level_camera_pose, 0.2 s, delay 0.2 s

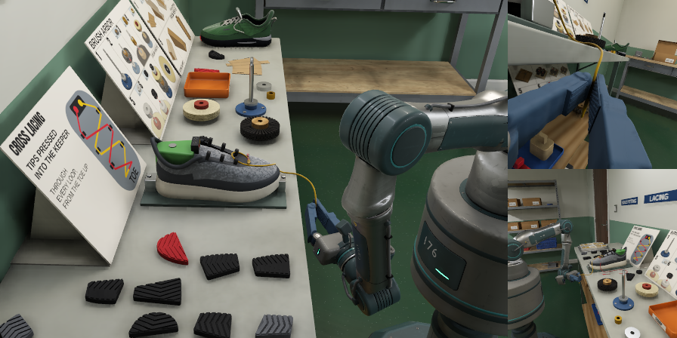R 155 702 934, -41 -15 90, 90 8 42, 4. Base. Camera 1502, 1 54 84, 100 -2 0
R539676484459485590590508542004 B500500500

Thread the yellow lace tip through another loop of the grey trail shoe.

R539652485476498597596518524003
